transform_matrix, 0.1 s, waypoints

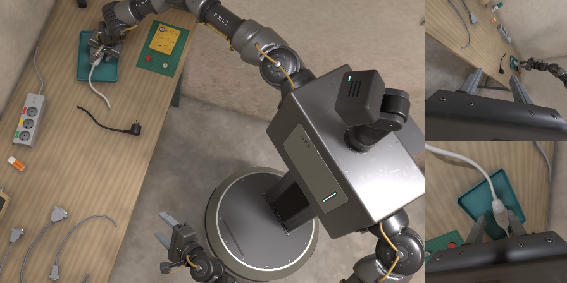R 406 -765 97, 20 -25 -95, 66 -68 32, 48. L 505 -94 240, 23 -84 -49, -44 -54 72, 62. Camera 605 97 1617, -25 -24 -94, -87 48 10
right matrix: 0.725 0.659 0.202 0.406 0.688 -0.680 -0.254 -0.765 -0.030 0.323 -0.946 0.097; gripper: 0.048
left matrix: 0.868 -0.442 0.228 0.505 -0.054 -0.539 -0.841 -0.094 0.494 0.717 -0.492 0.240; gripper: 0.062

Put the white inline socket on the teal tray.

right matrix: 0.725 0.659 0.201 0.399 0.688 -0.681 -0.251 -0.755 -0.028 0.320 -0.947 0.131
left matrix: 0.865 -0.444 0.235 0.505 -0.055 -0.548 -0.835 -0.094 0.499 0.709 -0.498 0.240
